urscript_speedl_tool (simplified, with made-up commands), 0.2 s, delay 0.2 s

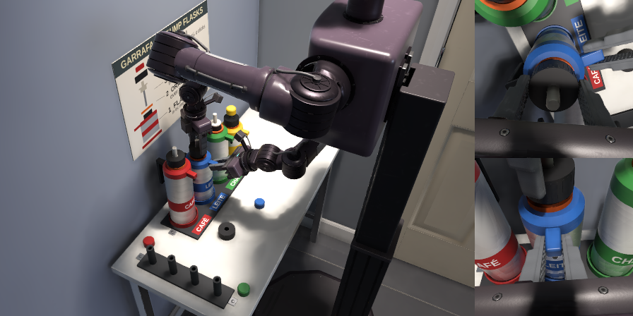R -72 933 1002, -78 49 39, 44 0 90, 17. L -126 877 1031, 0 100 1, 58 0 -82, 53. Base. Camera 1111, 0 67 74, 100 0 0

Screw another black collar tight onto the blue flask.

right: speedl(in_tool([0.000, 0.000, 0.000, 0.00, 0.00, 0.00]), a=5)
right: rq_move(255)
left: speedl(in_tool([0.001, 0.002, 0.001, -0.01, 0.00, 1.96]), a=5)
left: rq_move(155)
set_base([0.000, 0.000, 0.00])
